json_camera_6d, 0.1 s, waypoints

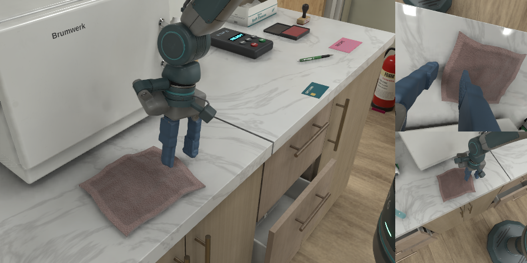R -59 57 833, -14 88 45, -74 21 -64, 47. Camera 557, 0 -82 -57
{"arm": {"position": [-0.059, 0.057, 0.833], "rotation": [0.662, 0.422, -0.619, -0.737, 0.212, -0.642], "gripper": 0.047}}

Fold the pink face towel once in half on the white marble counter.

{"arm": {"position": [-0.063, 0.063, 0.839], "rotation": [0.664, 0.420, -0.618, -0.735, 0.217, -0.642], "gripper": 0.047}}
